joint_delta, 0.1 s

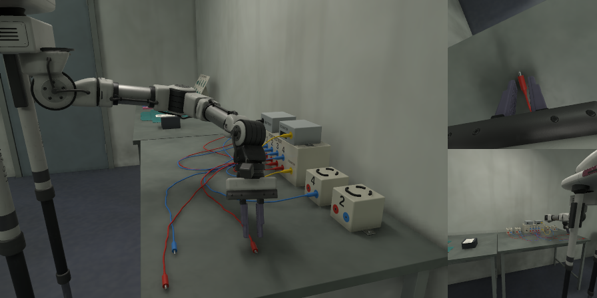R joints -14 82 96 91 -94 -61 27, 685 -382 863, -9 -42 -90, -98 20 1, 20. Torso joints 679. Base. Camera 471 -944 1239, 25 93 -29, 97 -26 -1

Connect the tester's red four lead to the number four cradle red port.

R498489512501524517466500 B500500500
